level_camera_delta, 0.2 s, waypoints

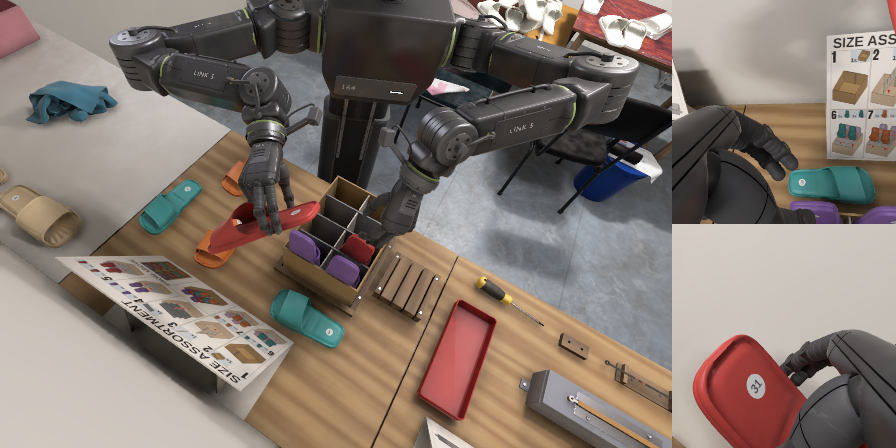R -35 483 297, 30 78 -55, -27 -48 -83, 67, tips 13 1 104, 20 80 106, 6 81 105, -8 35 47, -18 35 43. L 114 531 320, -42 88 22, 5 -22 97, 31, tips 13 -17 105, 20 -61 106, 5 -61 105, -8 -34 55, -18 -32 50. Base. Camera 1690, 9 86 51, 99 -11 0

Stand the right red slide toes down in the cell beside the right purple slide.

R512478494498510493485t500516500i500493501m500491500r500500500l500500500 L489464488512478511501t500500500i500499500r500500500l501500499 B500500500
